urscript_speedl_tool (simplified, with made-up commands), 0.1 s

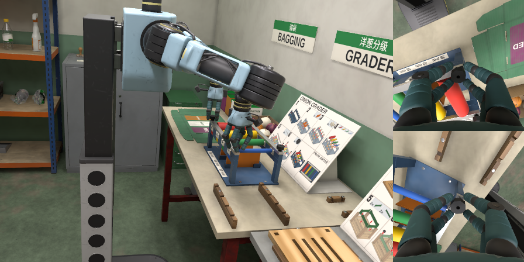R 186 465 1137, 0 100 0, -77 0 -64, 17, tips 18 -17 131, 19 17 131, -19 17 131, -19 -17 131. L 117 464 1450, 0 100 0, 13 0 99, 17, tips 19 17 131, 19 -17 131, -19 -17 131, -19 17 131. Base. Camera 620, 3 35 94, 100 -10 0

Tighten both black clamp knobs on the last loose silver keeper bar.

right: speedl(in_tool([0.003, 0.002, 0.002, -0.02, -0.02, -0.91]), a=5)
right: rq_move(216)
right: set_thumb([0.000, 0.000, 0.000])
right: set_index([0.000, 0.000, 0.000])
right: set_middle([0.000, 0.000, 0.000])
right: set_ring([0.000, 0.000, 0.000])
left: speedl(in_tool([-0.001, -0.003, 0.002, 0.00, 0.01, -1.01]), a=5)
left: rq_move(215)
left: set_thumb([0.000, 0.000, 0.000])
left: set_index([0.000, 0.000, 0.000])
left: set_middle([0.000, 0.000, 0.000])
left: set_ring([0.000, 0.000, 0.000])
set_base([0.000, 0.000, 0.00])
